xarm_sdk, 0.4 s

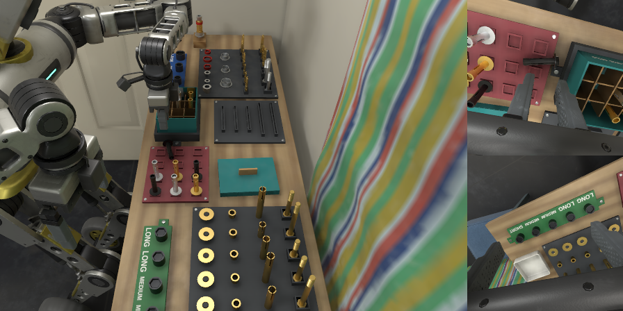R 342 -306 271, 0 0 -100, 0 100 0, 110. L 332 102 112, 0 0 -100, -21 98 0, 28. Base. Camera 619 -617 777, -9 68 -72, 99 17 4
right.set_servo_cartesian([341.6, -306.4, 270.5, -180.0, 0.0, 180.0])
right.set_gripper_position(850)
left.set_servo_cartesian([332.4, 101.7, 112.4, 179.7, 0.1, -167.8])
left.set_gripper_position(215)
base.move(0.0, 0.0, 0.0)

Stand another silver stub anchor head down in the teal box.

right.set_servo_cartesian([341.6, -306.5, 270.3, -180.0, 0.0, 180.0])
left.set_servo_cartesian([335.8, 11.7, 115.9, 179.7, 0.1, -167.8])
left.set_gripper_position(246)
base.move(-0.2, 0.0, 0.0)
